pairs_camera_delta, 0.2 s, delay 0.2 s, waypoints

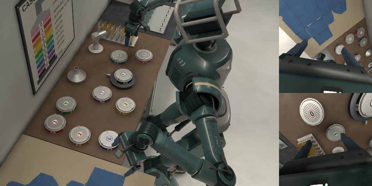R -45 -293 1935, -16 63 76, -46 63 -62, 94. L -66 240 1292, -44 52 73, -40 -84 37, 110. Base. Camera 2141, 9 -66 -74

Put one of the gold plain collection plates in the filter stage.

R: position x=+6 y=-31 z=+29 rotation rx=+3.6 ry=-7.6 rz=+1.9 | L: position x=+0 y=-1 z=+0 | base forward=+0 left=+0 turn_left=+0.0
